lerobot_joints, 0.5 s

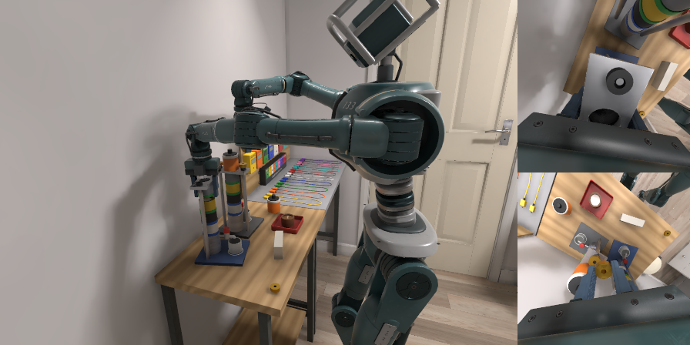R joints 113 41 -103 102 -73 89 -155, 452 -172 360, 0 0 -100, -55 83 0, 28. L joints 92 -8 -106 40 105 -82 -41, 571 -36 237, -1 0 -100, -100 -4 1, 58. Torso joints 483. Base. Camera 209 846 608, 18 -93 -31, -98 -18 -5
{"right_j1.pos": 112.8, "right_j2.pos": 41.0, "right_j3.pos": -103.1, "right_j4.pos": 101.8, "right_j5.pos": -73.0, "right_j6.pos": 88.8, "right_j7.pos": -155.1, "right_grip.pos": 26, "left_j1.pos": 92.4, "left_j2.pos": -8.2, "left_j3.pos": -106.2, "left_j4.pos": 39.7, "left_j5.pos": 104.7, "left_j6.pos": -81.9, "left_j7.pos": -41.3, "left_grip.pos": 53, "t1.pos": 483.1, "forward.pos": 0.0, "left.pos": 0.0, "turn_left.pos": 0.0}

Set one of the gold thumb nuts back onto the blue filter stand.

{"right_j1.pos": 112.8, "right_j2.pos": 41.1, "right_j3.pos": -103.1, "right_j4.pos": 101.8, "right_j5.pos": -73.0, "right_j6.pos": 88.8, "right_j7.pos": -155.0, "right_grip.pos": 16, "left_j1.pos": 91.6, "left_j2.pos": -8.1, "left_j3.pos": -106.3, "left_j4.pos": 40.0, "left_j5.pos": 104.1, "left_j6.pos": -81.1, "left_j7.pos": -41.2, "left_grip.pos": 36, "t1.pos": 483.2, "forward.pos": -0.1, "left.pos": 0.0, "turn_left.pos": 0.0}
